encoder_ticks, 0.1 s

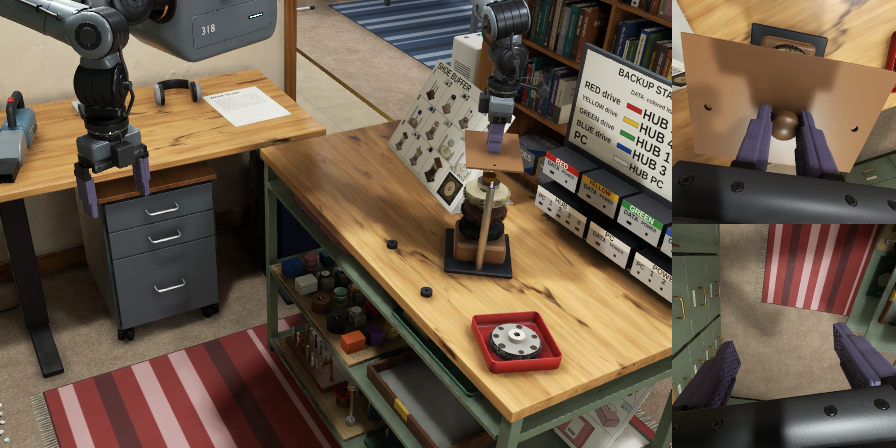R joints 16 110 -20 130 -75 12 125, 301 -463 396, 0 0 -100, 0 100 0, 94. L joints 101 43 -117 80 -72 11 -19, 559 346 306, 0 0 -100, 56 -83 0, 27. Torso joints 674. Base. Camera 1340 -1089 1099, -55 64 -54, 74 67 3
2227,3296,1819,3523,1194,2187,3471,94,3194,2536,712,2954,1232,2178,1830,27,674,0,0,2048

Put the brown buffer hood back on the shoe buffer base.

2227,3296,1822,3522,1192,2190,3471,94,3186,2520,687,2935,1264,2184,1831,0,672,0,0,2048
